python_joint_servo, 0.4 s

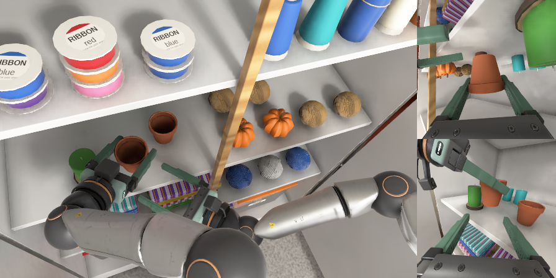R joints 80 5 -113 85 -22 -46 -64, 554 165 897, 76 64 -14, 65 -76 1, 80. L joints 117 -19 139 94 129 79 54, 618 189 965, 69 -59 -42, 65 76 0, 68. Torso joints 282. Camera 284 214 1578, 44 -26 -86, -35 -93 11
right.servo_j([1.388, 0.080, -1.969, 1.491, -0.391, -0.799, -1.125])
right.gripper.move(0.080)
left.servo_j([2.042, -0.339, 2.423, 1.643, 2.249, 1.372, 0.946])
left.gripper.move(0.068)
torso.move(0.282)

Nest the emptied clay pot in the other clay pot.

right.servo_j([1.389, 0.112, -1.973, 1.551, -0.399, -0.829, -1.133])
left.servo_j([1.968, -0.269, 2.392, 1.234, 2.115, 1.338, 1.153])
left.gripper.move(0.058)
